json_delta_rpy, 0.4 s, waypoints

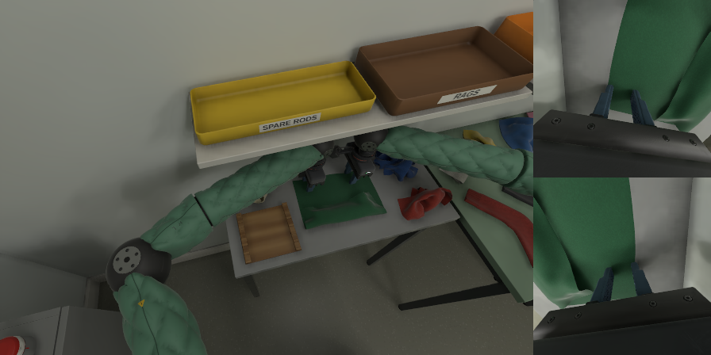R 804 -147 16, 0 1 -100, 100 3 0, 32. L 807 4 16, 0 1 -100, -100 -3 0, 32. Base. Camera 417 211 748, 52 -9 -85, -21 -98 -3

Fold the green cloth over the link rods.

{"right": {"position": {"x": 3.0, "y": 0.2, "z": -4.3}, "rotation": {"roll": -0.1, "pitch": 0.0, "yaw": 0.1}}, "left": {"position": {"x": 6.6, "y": 1.2, "z": -5.5}}, "base": {"forward": -0.1, "left": 0.0, "turn_left": 0.0}}
